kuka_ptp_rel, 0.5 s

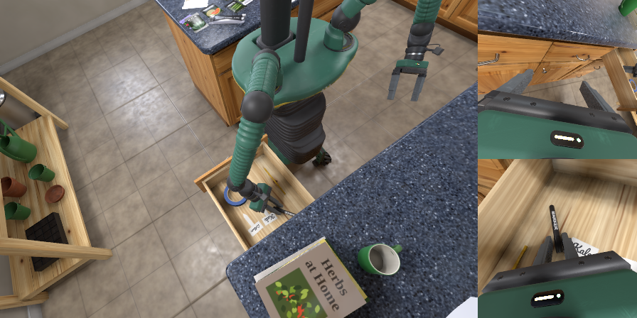R joints 38 63 -16 97 81 55 28, 470 -436 20, 52 38 -77, 59 -80 0, 24. L joints 42 26 1 139 80 48 47, 413 248 179, 53 -52 -67, -43 -85 32, 110. Torso joints 599. Base. Camera 639 -594 1006, -43 14 -89, 54 83 -13

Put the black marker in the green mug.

R: PTP_REL {A1 -0.19, A2 -1.88, A3 -0.38, A4 1.29, A5 -0.74, A6 0.31, A7 0.60}
R: GRIP(0.1)
L: PTP_REL {A1 0.05, A2 0.02, A3 -0.03, A4 0.00, A5 -0.04, A6 0.05, A7 -0.04}
